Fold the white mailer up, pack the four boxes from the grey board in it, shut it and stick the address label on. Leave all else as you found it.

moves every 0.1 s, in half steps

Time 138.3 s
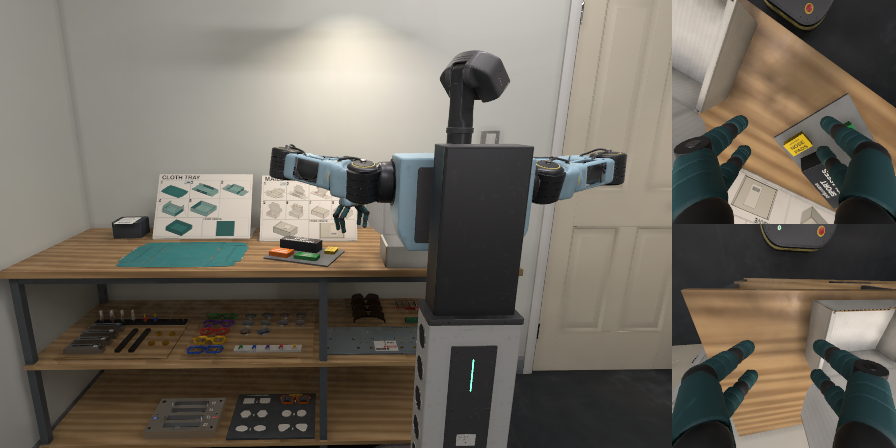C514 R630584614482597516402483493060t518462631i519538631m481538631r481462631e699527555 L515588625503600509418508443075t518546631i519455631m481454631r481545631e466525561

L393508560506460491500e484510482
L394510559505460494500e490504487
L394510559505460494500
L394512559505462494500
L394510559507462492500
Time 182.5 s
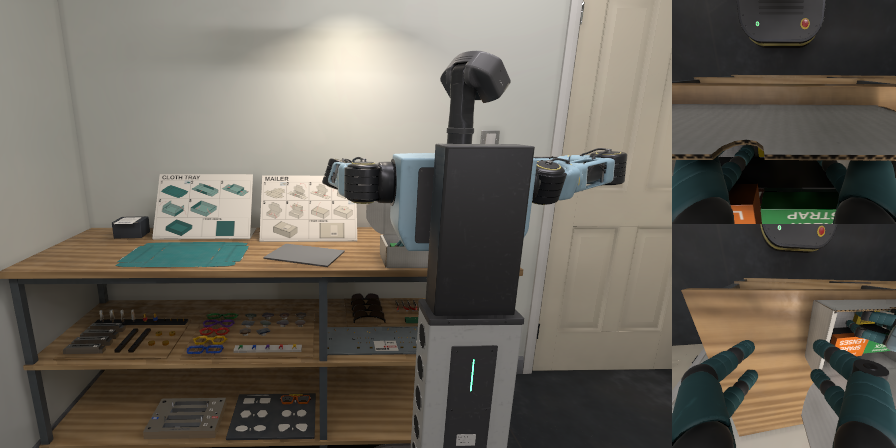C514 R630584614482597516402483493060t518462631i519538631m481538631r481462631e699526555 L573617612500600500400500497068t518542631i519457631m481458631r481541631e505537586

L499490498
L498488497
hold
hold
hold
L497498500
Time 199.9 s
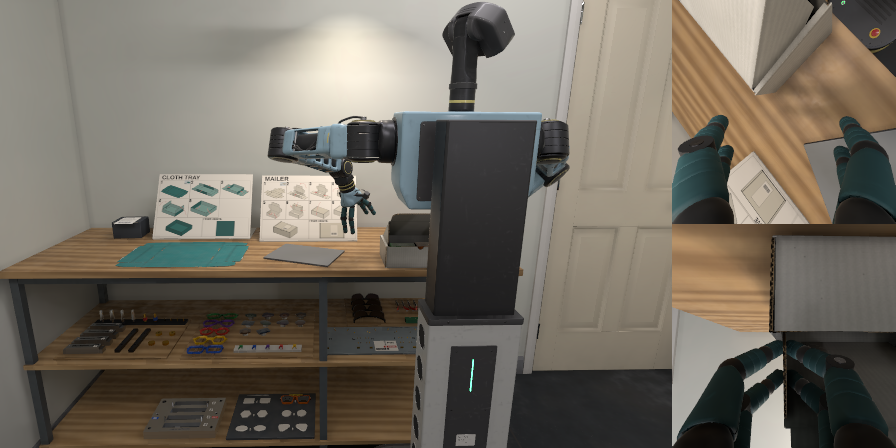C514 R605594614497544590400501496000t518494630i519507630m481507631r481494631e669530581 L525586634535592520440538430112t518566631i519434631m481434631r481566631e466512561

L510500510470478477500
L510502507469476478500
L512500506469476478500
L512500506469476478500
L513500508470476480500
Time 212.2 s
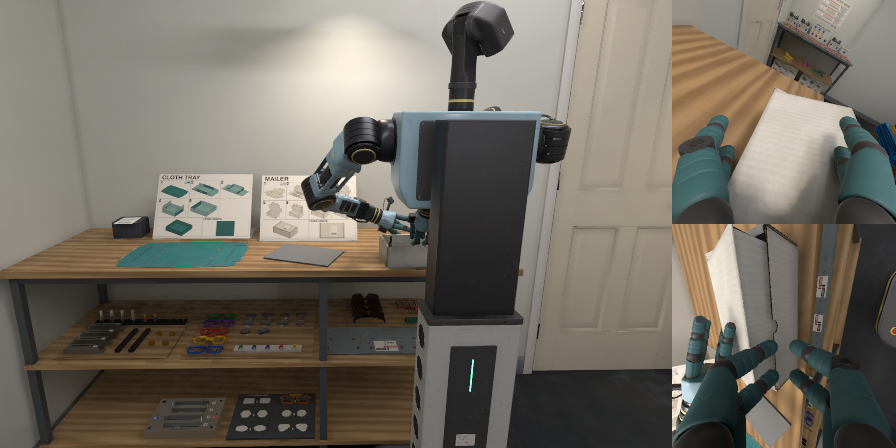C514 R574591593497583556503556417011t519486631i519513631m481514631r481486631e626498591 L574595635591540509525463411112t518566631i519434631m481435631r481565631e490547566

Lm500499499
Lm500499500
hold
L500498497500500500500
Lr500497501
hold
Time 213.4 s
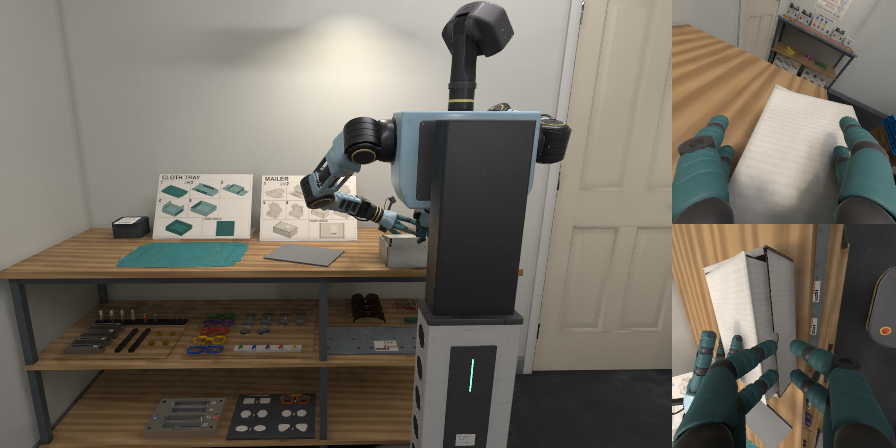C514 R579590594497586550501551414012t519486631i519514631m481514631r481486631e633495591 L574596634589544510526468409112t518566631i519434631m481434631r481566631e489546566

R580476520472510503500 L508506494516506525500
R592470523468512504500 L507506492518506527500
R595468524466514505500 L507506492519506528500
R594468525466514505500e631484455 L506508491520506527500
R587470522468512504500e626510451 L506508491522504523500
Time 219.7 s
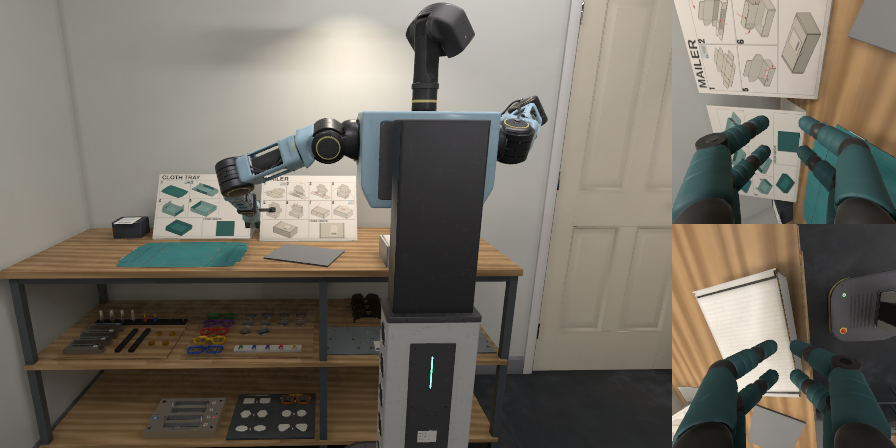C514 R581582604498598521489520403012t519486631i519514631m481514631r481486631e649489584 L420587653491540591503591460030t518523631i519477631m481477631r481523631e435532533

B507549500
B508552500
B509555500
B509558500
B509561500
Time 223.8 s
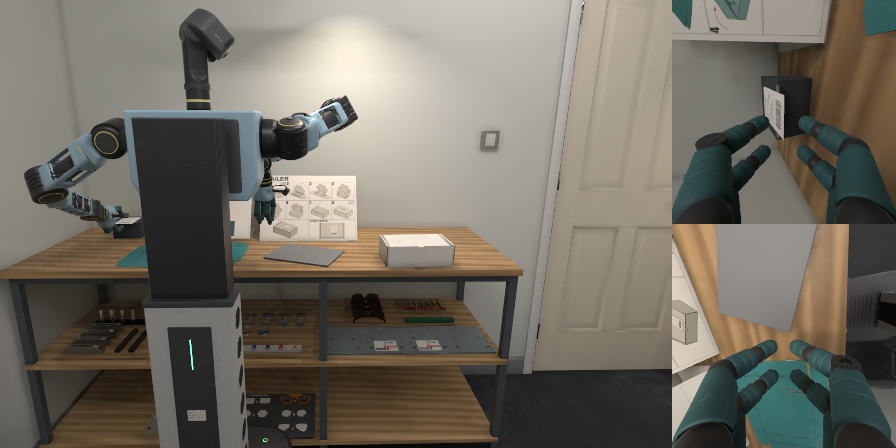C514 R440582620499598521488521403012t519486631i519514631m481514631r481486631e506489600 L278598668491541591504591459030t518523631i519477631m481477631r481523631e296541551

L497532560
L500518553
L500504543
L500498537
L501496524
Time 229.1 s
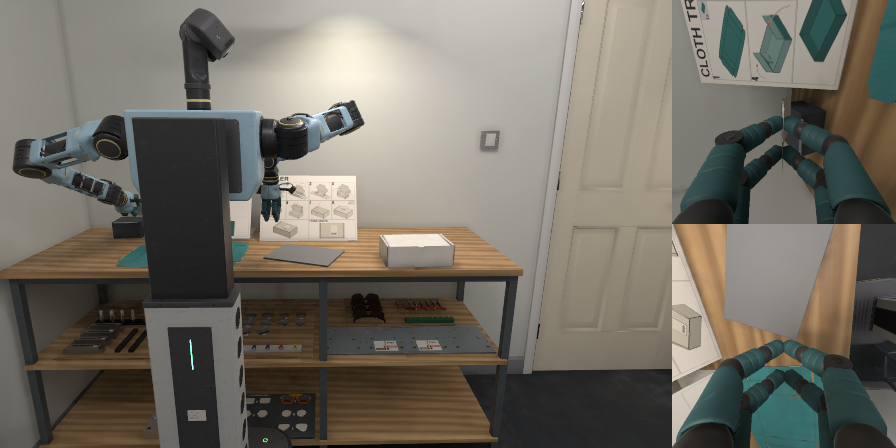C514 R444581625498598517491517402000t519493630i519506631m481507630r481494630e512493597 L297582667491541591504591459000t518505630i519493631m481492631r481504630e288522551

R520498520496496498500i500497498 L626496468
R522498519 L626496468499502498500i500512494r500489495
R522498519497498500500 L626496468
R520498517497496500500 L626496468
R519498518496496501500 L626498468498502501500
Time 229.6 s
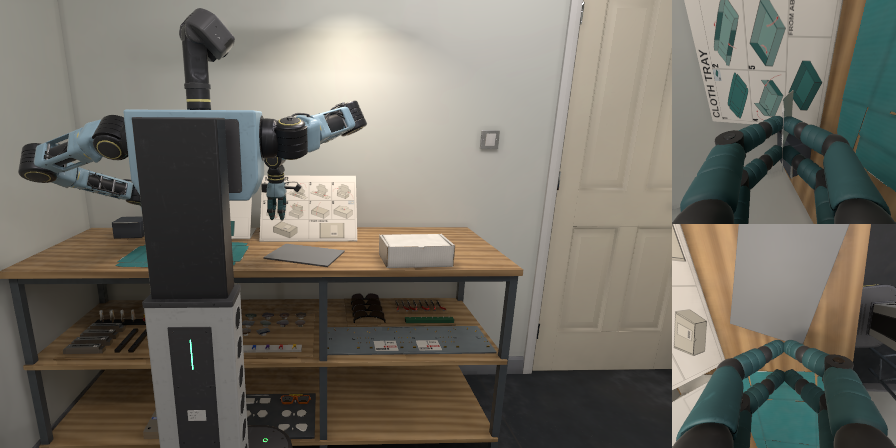C514 R449581630498599514494514401000t519494630i519507630m481507630r481494630e513493596 L329581659492542590504591458000t518505630i519493631m481492631r481504631e290527554

R519498518494496499500 L625498467
R520498520 L625496467e534550542
R520498520497496500500 L625496467499500498500
R519498518497496500500 L623496468
R519498518497496500500 L623498468497502500500
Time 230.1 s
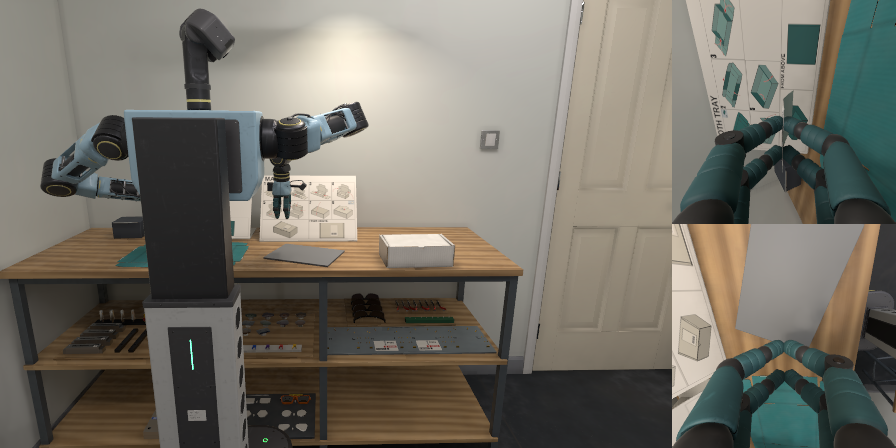C514 R453581635498599511497511401000t519494630i519507630m481507630r481494630e515494595 L354581653492543590504590457000t518505630i519493631m481492631r481504631e298539563

R519498518496496498500 L625496467
R520498517 L625498467e579560548
R520498517496498498500 L623498468e588556547
R519500518497496500500 L623496468e595552544
R519500518496496501500 L623496468499502498500e600548537
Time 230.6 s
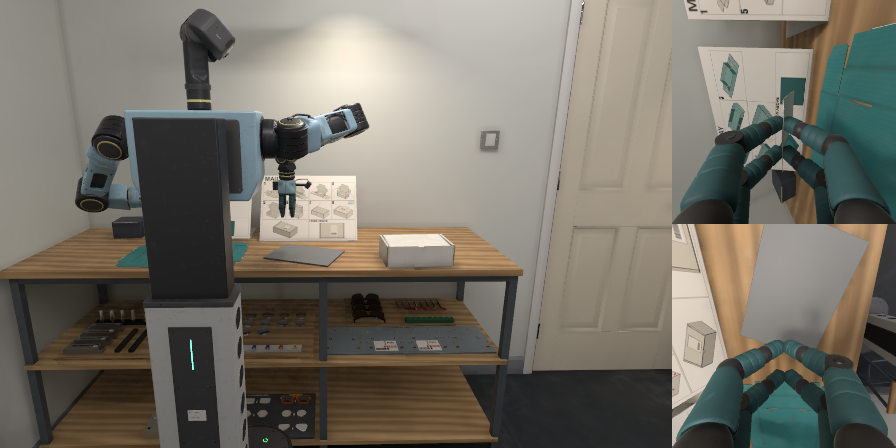C514 R457581640499600507500507400000t519494630i519507630m481507630r481494630e515495595 L385580647493544589503590456000t518505630i519493631m481492631r481504631e316552574

R519498518497496500500 L623498468497502500500e607542533
R519496518497496500500 L623496468e610534527
R517496520496496498500 L622496466e614528522
R516498518 L622496466e615522517
R516498518496498498500 L622498466499502498500e617514510
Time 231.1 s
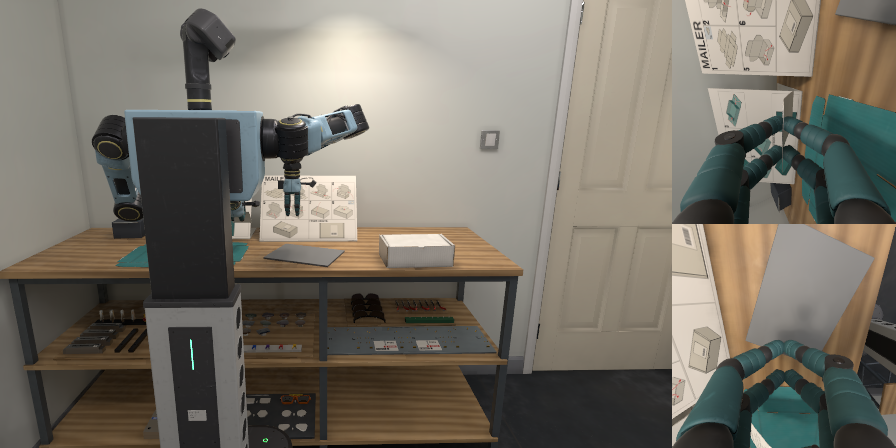C514 R462581644499600504503504400000t519494630i519507630m481507630r481494630e515496595 L413580640493545589503589455000t518505630i519493631m481492631r481504631e341560580

R516498518497496500500 L622496466e618508504
R519498518497496500500 L621496465497502500500e618500497
R518498517497496500500 L621496465e618494491
R516498518496496498500 L618496467e614482492
R510498513 L586498475499502498500e582480496
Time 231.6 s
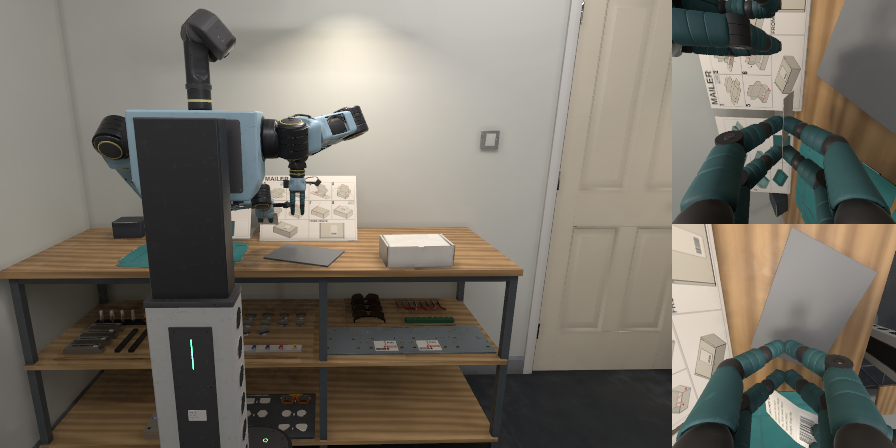C514 R466581649500600500506500400000t519494630i519507630m481507630r481494630e514497596 L441580633493546588503589454000t518505630i519493631m481492631r481504631e369560580

Ri500496499 L542498486
R500498500500500500500 L509498496
hold
Lt500495498
hold
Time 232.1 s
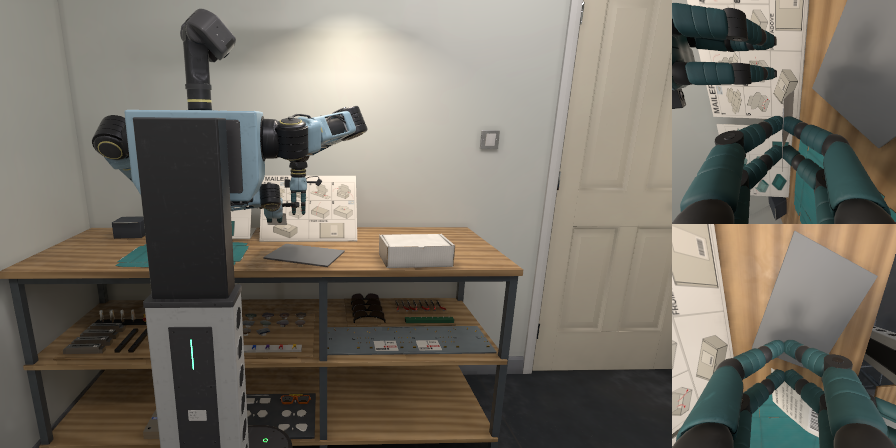C514 R467581650500600500507500400000t519494630i519507631m481507630r481494630e514497596 L447579632494547588503588453000t518505630i519493631m481492631r481504631e374558580

hold
hold
R494498499 L494502499
hold
R496498498
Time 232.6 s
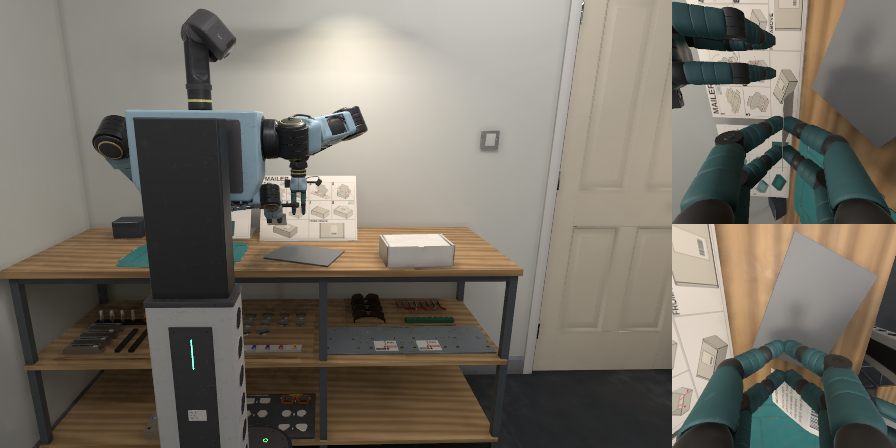C514 R466581650500600500507500400000t519494630i519507631m481507630r481494630e513497597 L446580632494547588503588453000t518505630i519493631m481492631r481504631e373559580

hold
hold
Le500494507
Le500480523
Le499466538
Le500456547
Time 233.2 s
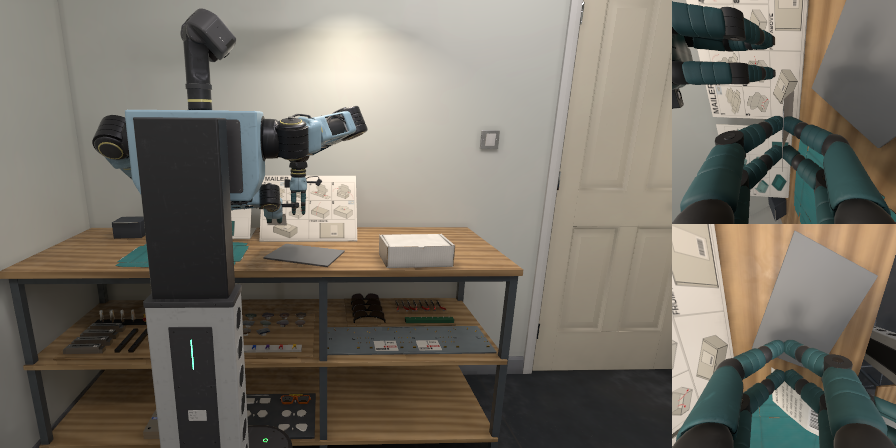C514 R467580650500600500507500400000t519494630i519507631m481507630r481494630e513497597 L446580632494547588503589454000t518505630i519493631m481492631r481504631e373556583

Le502462539
hold
hold
L498498497
hold
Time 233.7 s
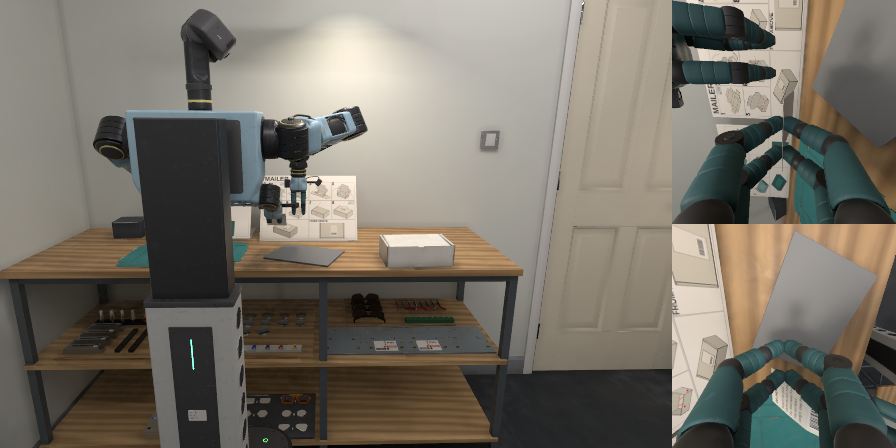C514 R467580650500600500507500400000t519494630i519507631m481507630r481494630e513497596 L446580632494547588503588454000t518505630i519493631m481492631r481504631e373551588

Rt500501500
hold
Rt500501499i500497498 B500498500
Rt500502499 B499494500
B498488500
Ri500497499 B497482500
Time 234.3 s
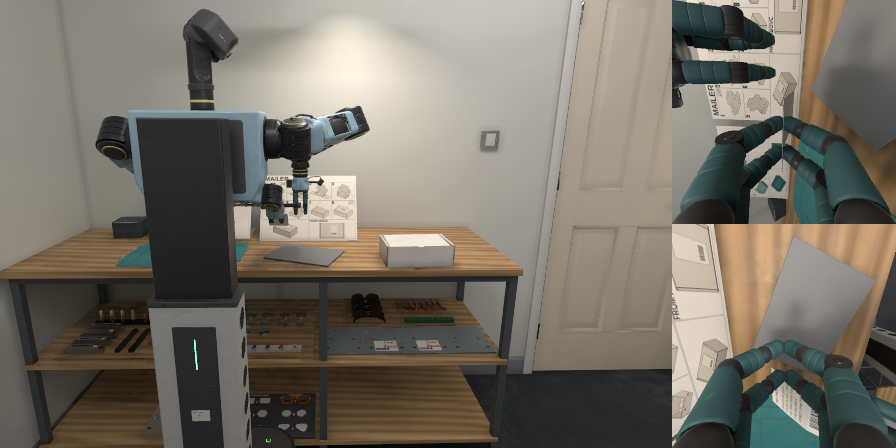C514 R470580650500600500507500400000t519493630i519506630m481507630r481494630e516497596 L449580632494547588503588453000t518505630i519493631m481492631r481504631e376551588

B497475500
B496469500
Lm500513493 B495464500
B494460500
B494455500
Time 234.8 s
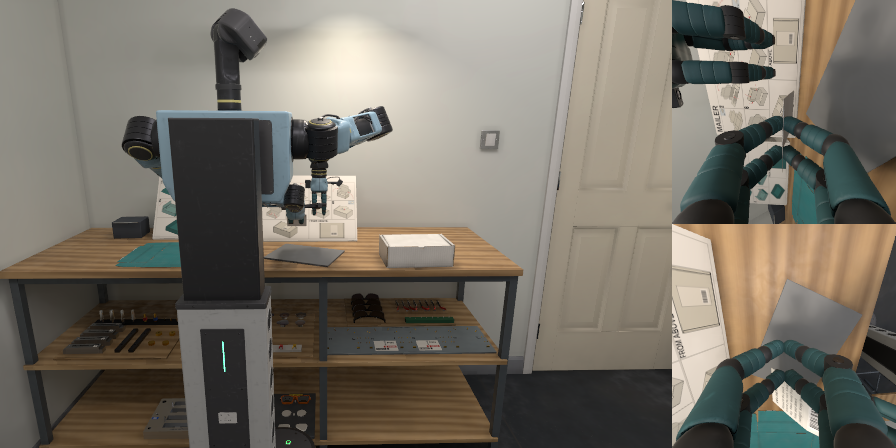C514 R489581648500600500507500400000t519493630i519507630m481507630r481494630e534497594 L469580630494547588503588453000t518505630i519493631m481493631r481504631e393551586

B493451500
B493448500
B493444500
B492441501
B491440501
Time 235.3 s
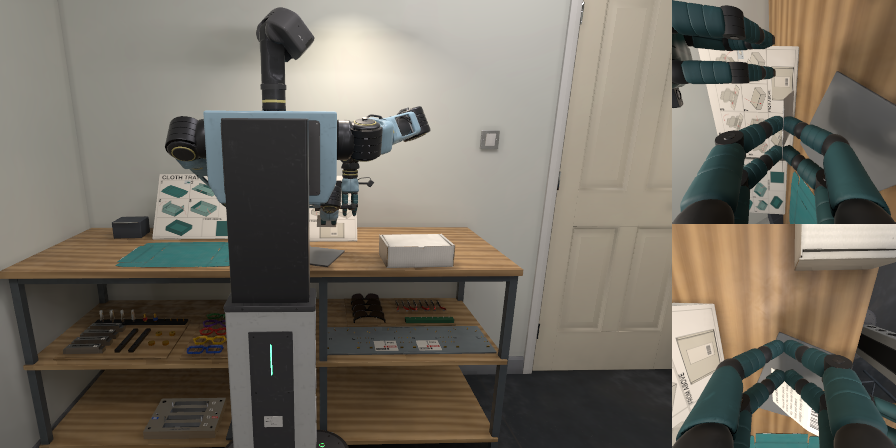C514 R519581645500600500507500400000t519493630i519507630m481507630r481494630e563497591 L499580627494547588503588453000t518505630i519493631m481493630r481504631e423551583

B491439500
Ri500496499 B492438500
B492438500
B492439500
B492440500
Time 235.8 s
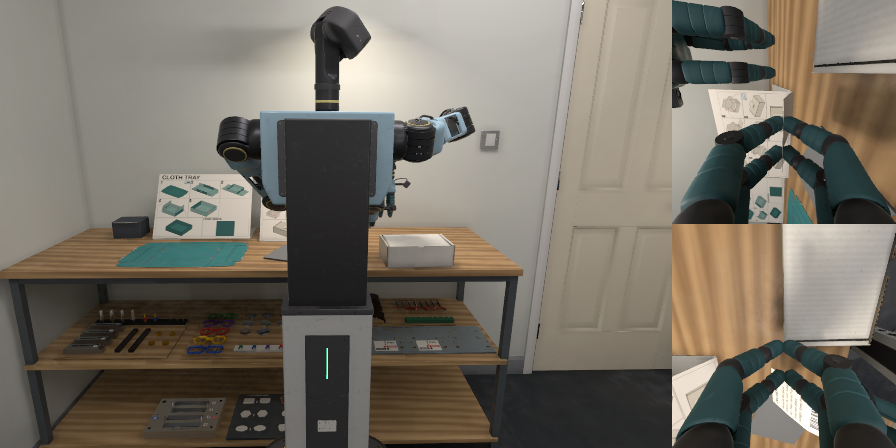C514 R553581641500600500507500400000t519493630i519506631m481507630r481494630e597497588 L533580624494547588503588453000t518505630i519493631m481493630r481504631e456551579

B492442500
B492444500
B492447500
B493451501
B494455501
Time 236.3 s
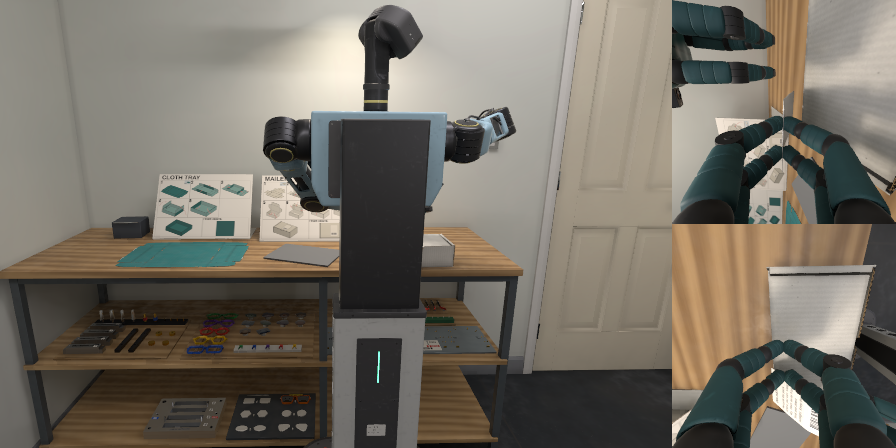C514 R582581638499600500507500400000t519493630i519506631m481507630r481494630e626497585 L562580620494547588503588453000t518505630i519493631m481493630r481504631e486551576

B495460500
B495465500
B496470500
B496475500
B497481500
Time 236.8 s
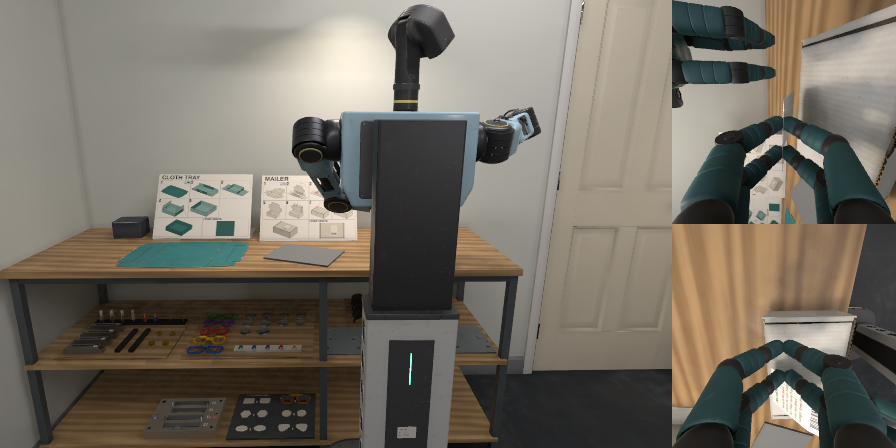C514 R599581636500600500507500400000t519493630i519506631m481507630r481494630e645497583 L579580619494547588503588453000t518505630i519493631m481493630r481504631e504551574

B498488500
B499494500
hold
hold
hold
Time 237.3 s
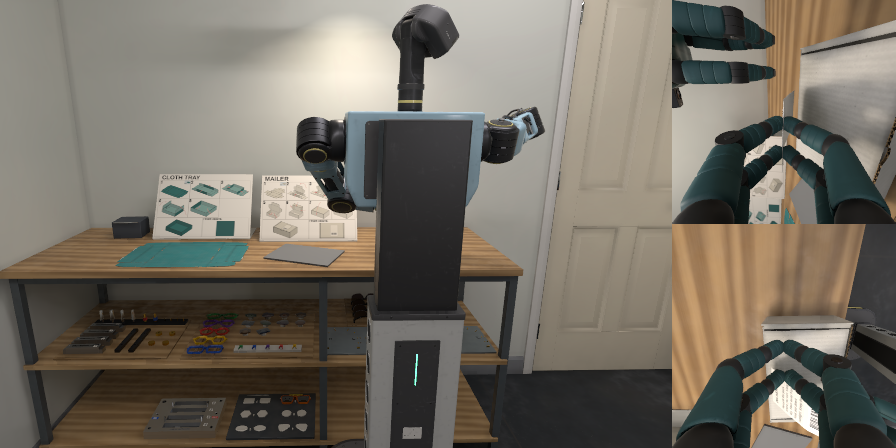C514 R601581636500600500507500400000t519493630i519506631m481507630r481494630e648497583 L581580618494547588503588453000t518505630i519493631m481493630r481504631e508551574

hold
R498500497 L502500499
R482506496 L501510502
R464514495 L502522503
R451520494 L502530506
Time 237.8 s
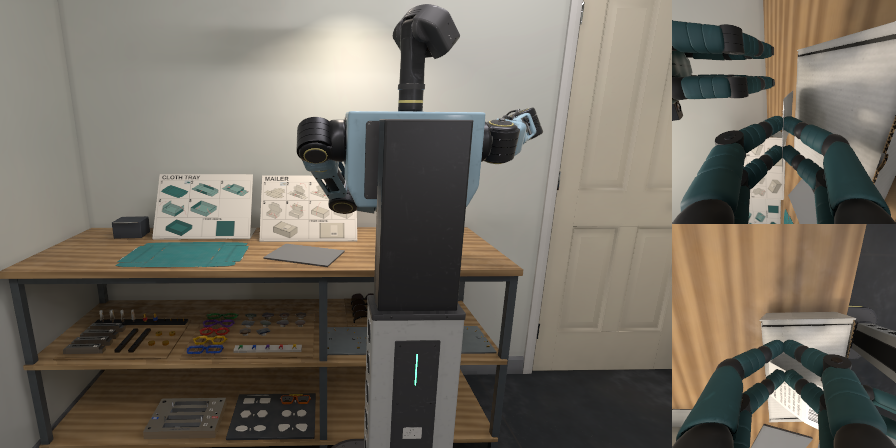C514 R598582636500600500507500400000t519493630i519506631m481507630r481494630e647497584 L582583619493547588503588453000t518505630i519493631m481493630r481504631e508551573

R448520494 L504532505
R448520494 L505530496494500499500
R450522493 L502528486490500500500
R452526493 L500528480487502500500
R457530492e467512520 L497528480486502498500
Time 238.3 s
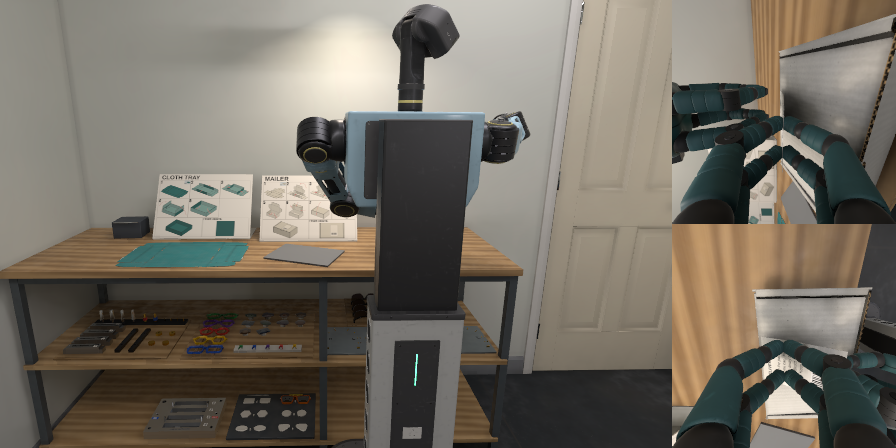C514 R587588635500600499507500400000t519493630i519506631m481507630r481494630e640500589 L583590618494551586503586449000t518505630i519493631m481493630r481504631e510553571

R468536494e470514517 L497528480483500498500
R478542494 L498524481484500499500
R489542496 L501516484490500500500
R496536495 L500506490494500499500
R499534496
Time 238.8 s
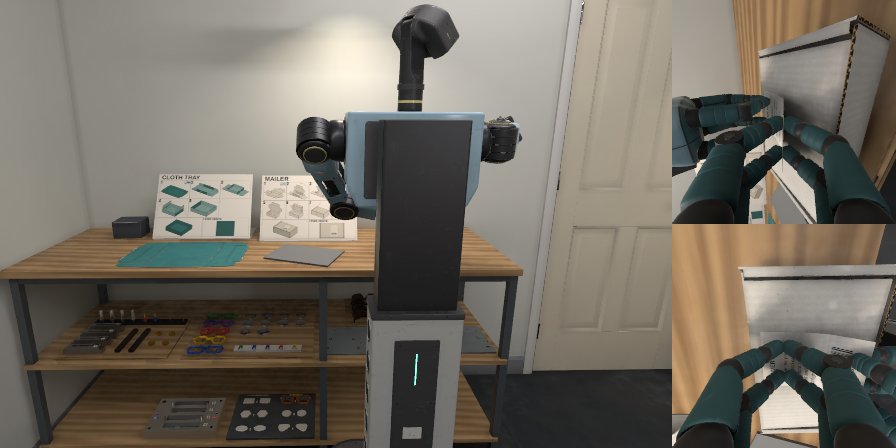C514 R583596634500600499507499400000t519493630i519506631m481507630r481494630e635504592 L583594615494559581504581442000t518505630i519493631m481493630r481504631e510555569

R499530498
R499520498
Rt500504499i500494498m500494498r500505498
R499516498500500500500t500507497i500489495m500489495r500510495
Rt500509497i500487494m500488495r500512495
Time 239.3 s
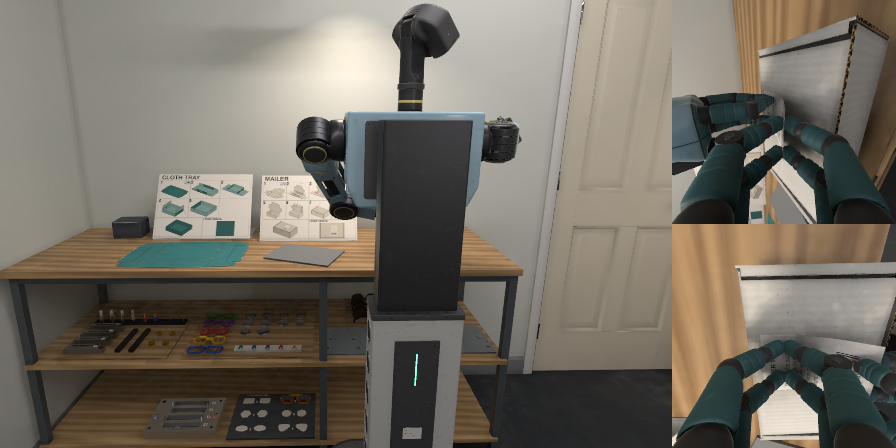C514 R583598634500600500507500400000t519494630i519506630m481507630r481495630e634506592 L583594614495559581504581441000t518505630i519493631m481493630r481504631e509555569

Rm500488495
Rt500507498i500489496m500490496r500510496 Lt500497499i500510496m500510496r500491496
Rt500505499i500491497m500492497r500507498 Lt500499500i500503499m500503499r500497499
Rt500504499i500493498m500494498r500505498 L499496498t500501500i500499500m500499500r500501500
Rm500495499r500504499 Lt500503500i500497500m500497500r500503500
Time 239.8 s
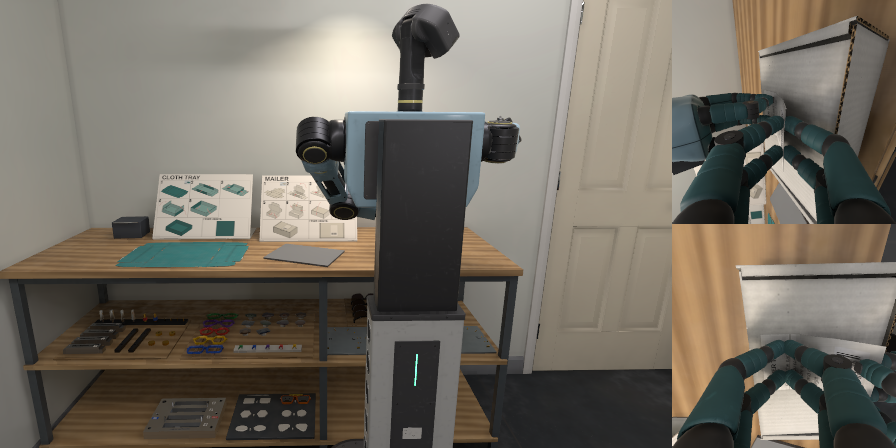C514 R583598634500600500507500400000t519495630i519506630m481507630r481496630e634506592 L583594614494559581504581441000t518506631i519492631m481492631r481505631e509555569

R498514497t500503500i500494499m500496499r500503499 L499494498t500505500i500495500m500495500r500505500
Rt500502500i500495499r500502500 Lt500518500i500483500m500483500r500520499
Ri500496499m500497499 Lt500527499i500480500m500480500r500529498
Rr500502500 Lt500527498i500483500r500529497
Rt500501500i500496499r500501500 Lt500520497r500522496
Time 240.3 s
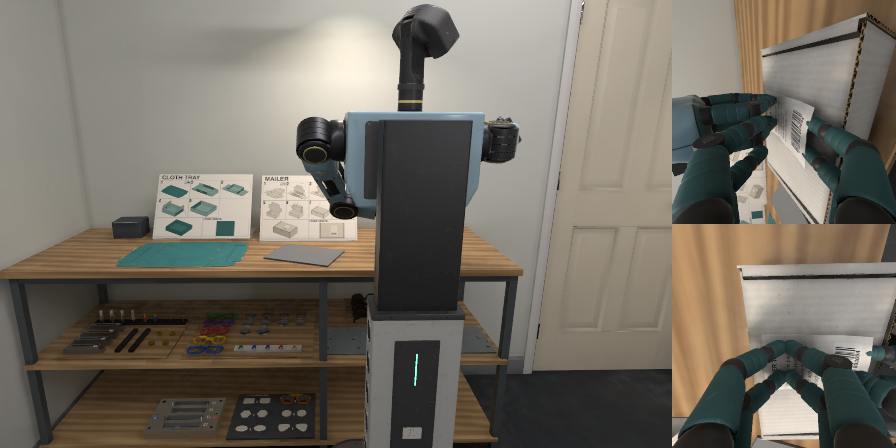C514 R583598634500600500507500400000t519495630i519507631m481508631r481496630e634505592 L583593616494558581504581442043t518532630i519473631m481474631r481531630e509555570

Rm500497499 L499498486t501512498m500496500r500515497
L500498483t500507500i500501500m500500501r500507499
R502516499m500497499 L500500483t500500502i500502500r500499502
L501502484t500497502m500503500r500496502
Ri500496499 L500502490i500499500m500499500r500495502
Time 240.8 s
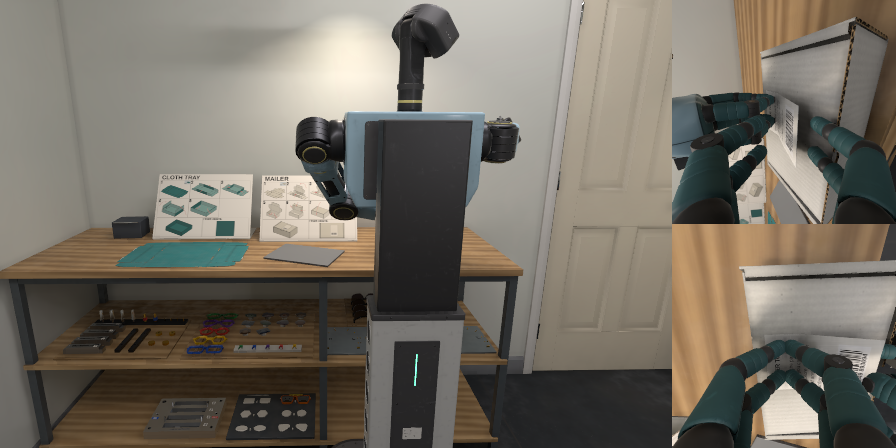C514 R583598634500600500507500400000t519495631i519507631m481508631r481495630e634506592 L583593612494559581504581442044t519534631i519474631m481473631r481534630e509555569

L501502494
L501500494
L500500493t500499500
Lr500499500
Lr500499500
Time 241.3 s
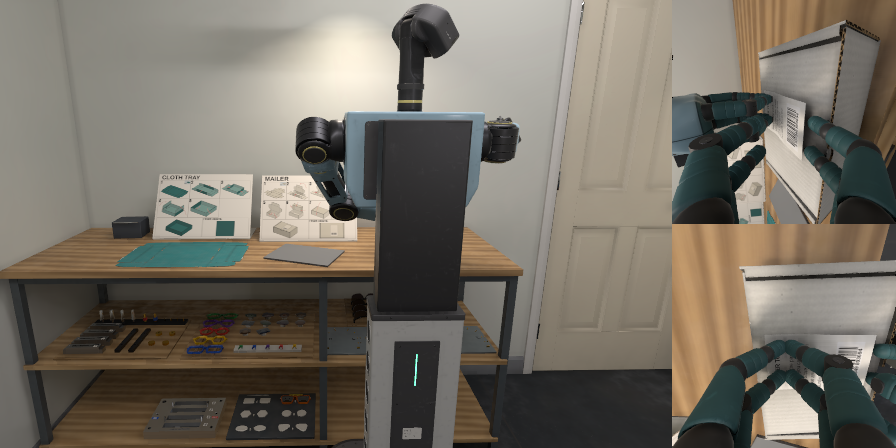C514 R583598634500600500507500400000t519495631i519507631m481508631r481495630e634506592 L583593611495559581504581441044t519532631i519472631m481472631r481531631e510556569

Lt500498500i500498500m500498500
hold
L500500500
Lt500499500
hold
L501502502
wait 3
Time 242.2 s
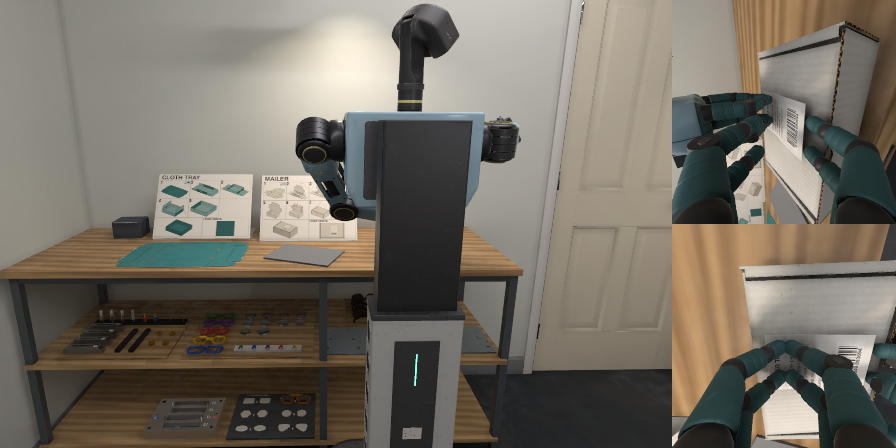C514 R583598634500600500507500400000t519495631i519507631m481508631r481495630e634506592 L583593611494559581504581441044t519530631i519470631m481470631r481531631e510556569

Rt500502500i500494499m500495499r500503499 L499500496
Rt500505498i500489496m500490497r500507497 L500498490
Rt500508496i500485493m500486494r500512494 L500498487498500501500e501496502
Ri500484493 L502500486497500500500
L500500487
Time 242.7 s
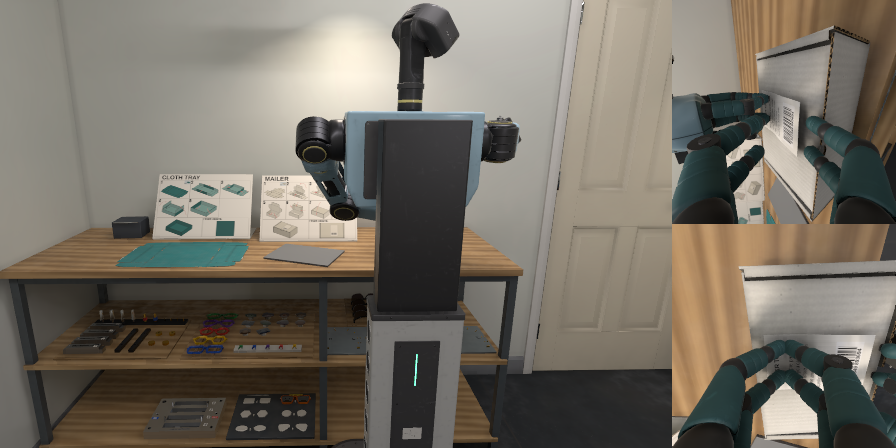C514 R583598634500600500507500400000t519496630i519507631m481507631r481496630e634506592 L583593609495559580504580441044t519530631i519470631m481470631r481531631e510555569

L499500486497500500500
L500498480493500500500
L501498474490500500500
L501498472487500500500e503500500
R502514496 L497496472487500500500e499498506
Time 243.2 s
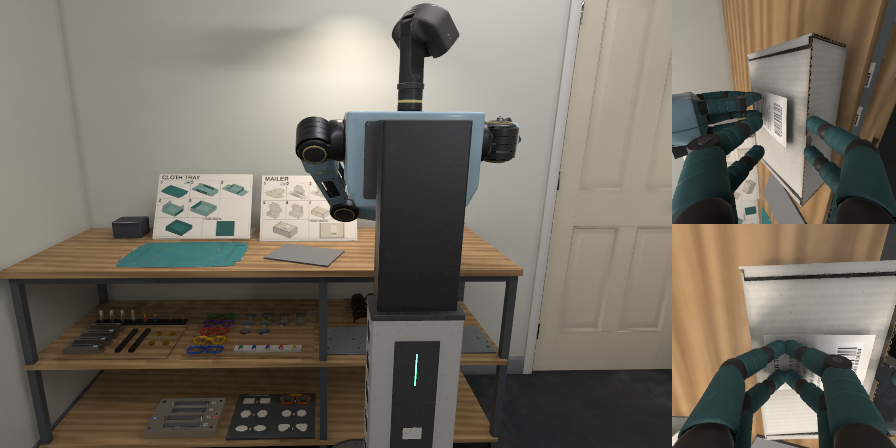C514 R583598634500600500507500400000t519496630i519507631m481507631r481496630e634506592 L583593604495564577504577436044t519530631i519470631m481470631r481531631e510556568

R503510478 L473492478487500500500e476500511
R503506458 L447488482487500500500e450506513
R504506439 L428484487490500500500e434508515
R503506430 L420482490493498500500e428506514
R503506428i500487494e536510481 L418482501
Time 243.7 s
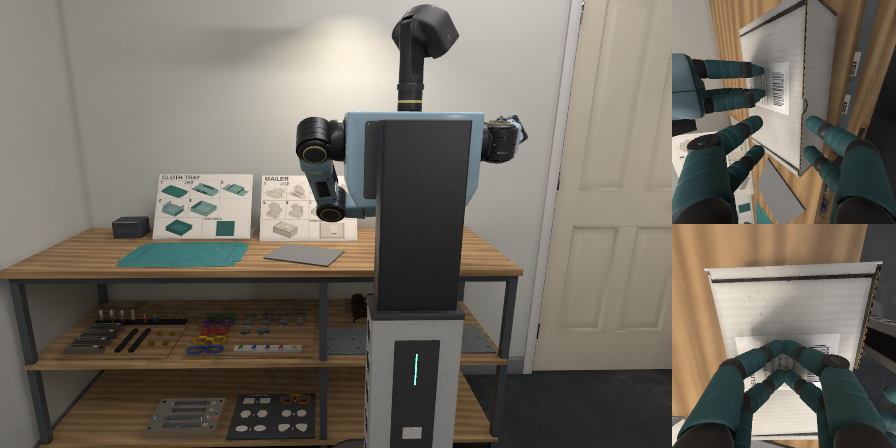C514 R584598624500600501507501400000t519494631i519505631m481506630r481495630e639503590 L571590600496571571505571430044t519530631i519470631m481470631r481531631e499557570

R501504432e530512483 L420482513
R494504442 L421484522501498502500
R485502456 L423486528504498502500
R479502486 L423484530506498501500
R480502517 L423484530506500501500
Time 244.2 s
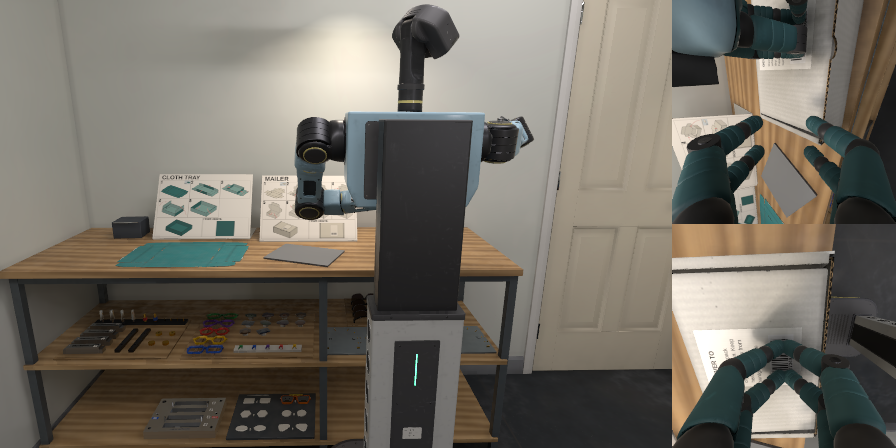C514 R583599615500600501507501400000t519494631i519505631m481506631r481495630e642505588 L555586604495570572505572430044t519530631i519470631m481470631r481531631e482556572

R484502542 L423484530506500501500e424476505
R490502557 L424486532506500501500
R494502562 L425486534507498502500
R497502562 L427486532507498502500
R497502562 L427486530506498501500
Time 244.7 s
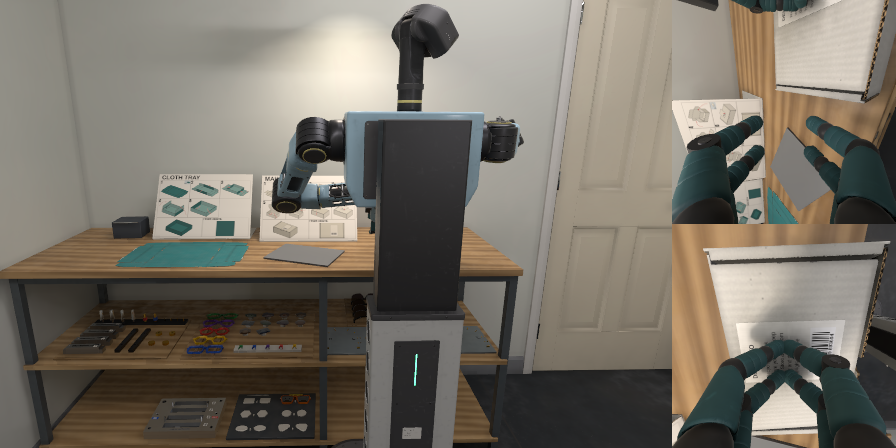C514 R580598627500600499507499400000t519495630i519505631m481506631r481495630e636507591 L538583611495566575504575434044t519530631i519470631m481470631r481531631e465551572

R497504560 L430486527506500501500e430468487
R498504541 L452490519
L477494510503500500500
hold
hold
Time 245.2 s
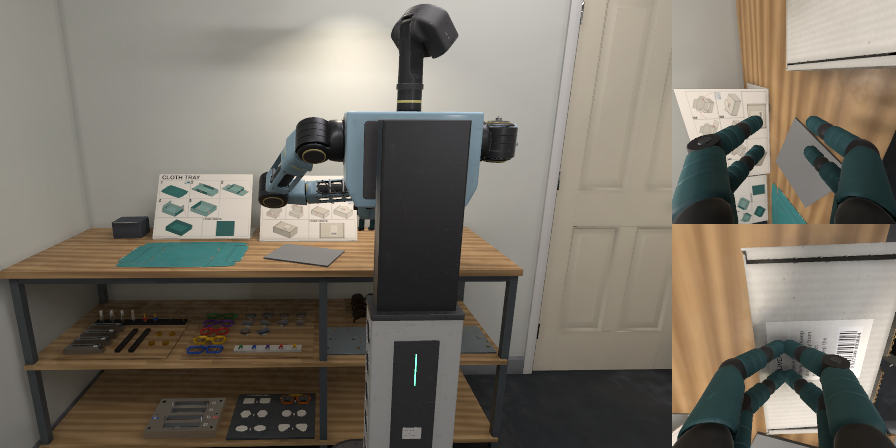C514 R579598635500600500507500400000t519495630i519506631m481506631r481495630e633508593 L529581615495564576504577436044t519530631i519470631m481470631r481531631e455547569

R501506502
hold
R501502502t500508497i500487494r500511495 Lt500506500i500493500m500494500r500506500
R501488502t500497500i500499498m500500499r500499499 Lt500518500i500482500m500482500r500517500
R506468501t500474503i500524502m500524502r500475503e509478496 Lr500517500e500500500
R522440496t500460501i500540501m500540501r500459501e529464486 Li500487500
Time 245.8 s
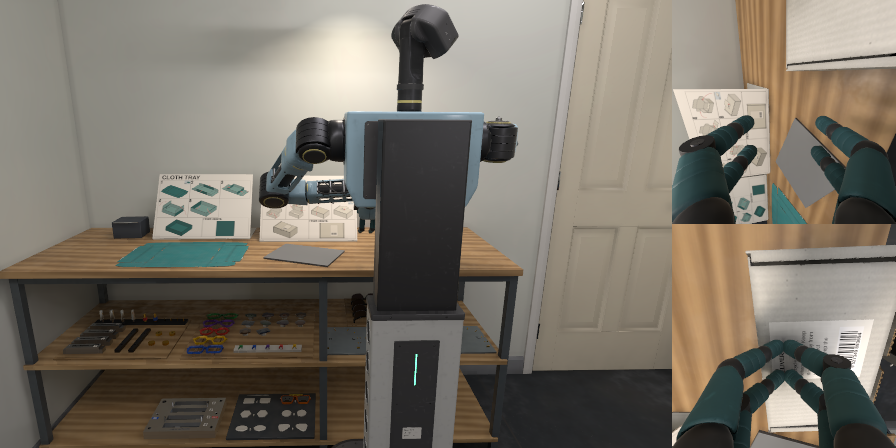C514 R580596635500600500507500400003t519489632i519508631m481510631r481491631e633507592 L529581615495565576504576436070t519544631i519458631m481458632r481542631e455547570

R543422490503502500500i500540500m500539500r500461500e546456475 L499498496r500506500
R570430483503506500500t500478497e566462461
R590448477506508501500t500491498m500512498e578470447
R602470473506512501500r500495499
R607482470506512501500
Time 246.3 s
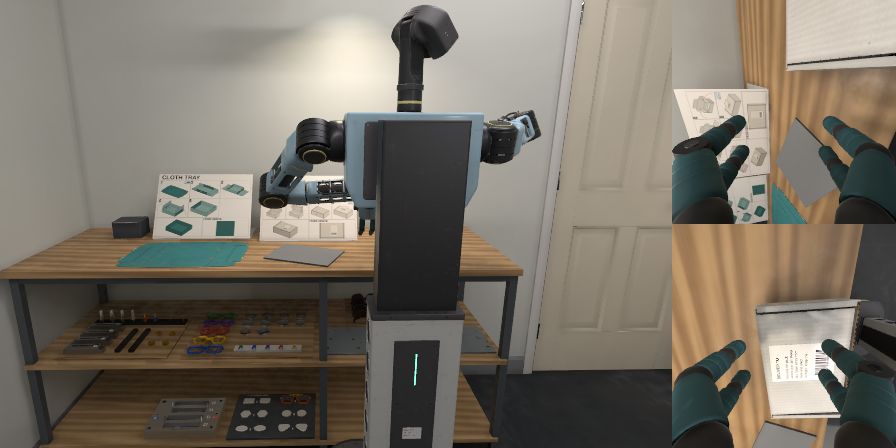C514 R595583632499600504502504400079t519453631i519547631m481547631r481453631e649499583 L529581615495564576504577436079t519548631i519452631m481453631r481548631e455547570

R606488468506514501500
R608488467507514500500
R606490465507514500500e565506416
R600490467507514500500e556516418
R570494477
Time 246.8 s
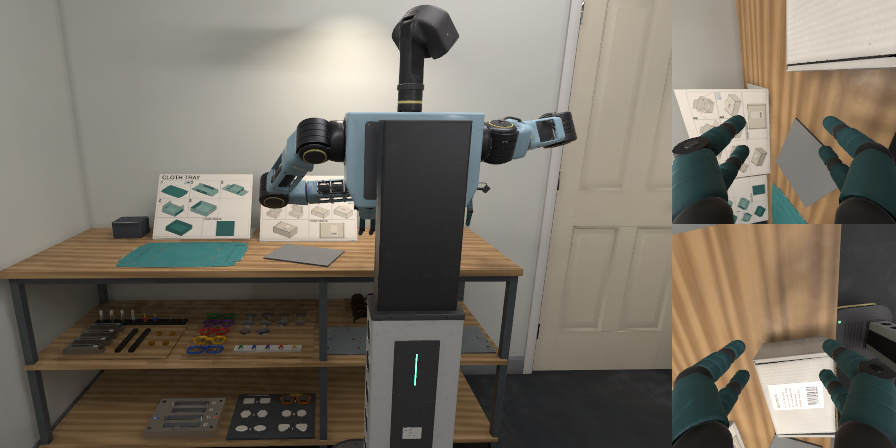C514 R617581627499600509493509401080t519452631i519548631m481548631r481452631e666501564 L529581615495564576504577436080t519548631i519452631m481453631r481548631e455547570

hold
hold
hold
hold
hold
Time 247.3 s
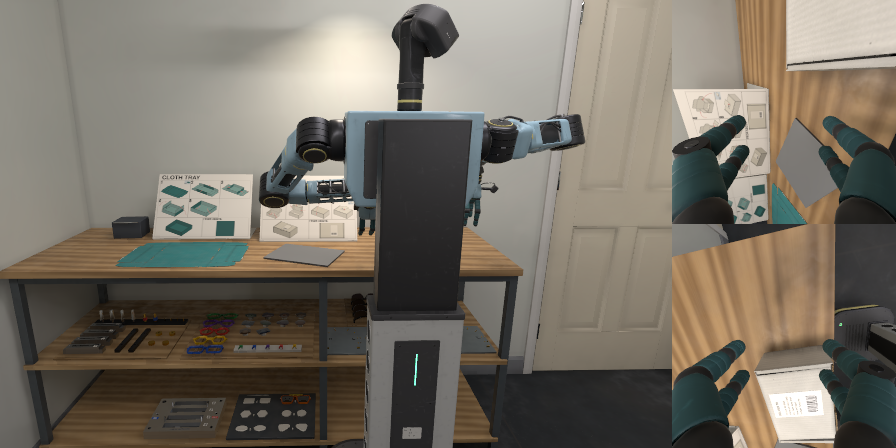C514 R624580625499599511490510401080t519452631i519548631m481548631r481452631e668502561 L529581615495564576504576436080t519548631i519452631m481453631r481548631e455546569

hold
R499498496 L499498496
hold
hold
L498500497
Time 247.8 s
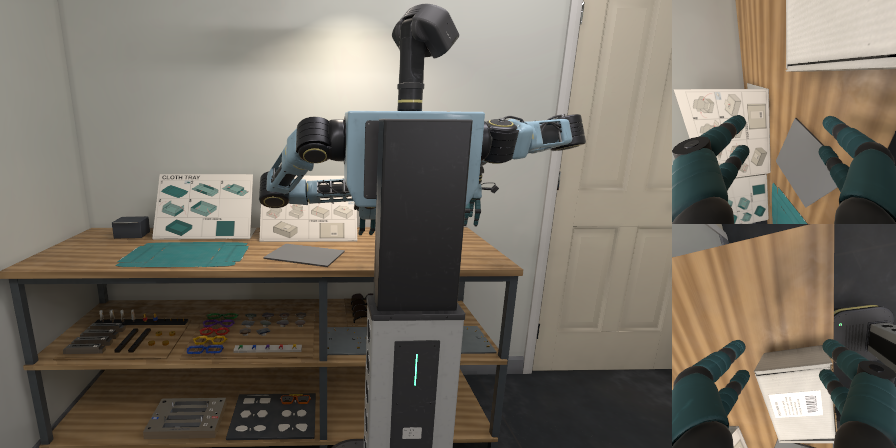C514 R624580625499599511490510401080t519452631i519548631m481548631r481452631e668502561 L529581615495564576504577436080t519548631i519452631m481453631r481548631e455546569

hold
hold
hold
hold
hold
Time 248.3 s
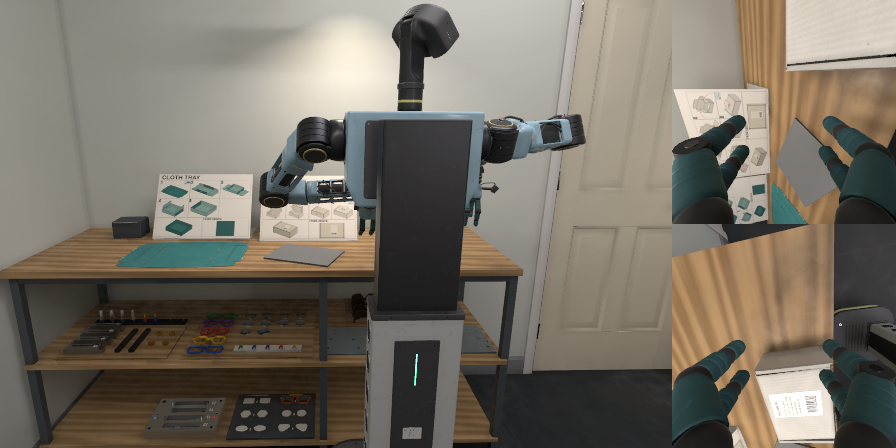C514 R624580625499599511490510401080t519452631i519548631m481548631r481452631e668502561 L529581615495564576504577436080t519548631i519452631m481453631r481548631e455547569

done
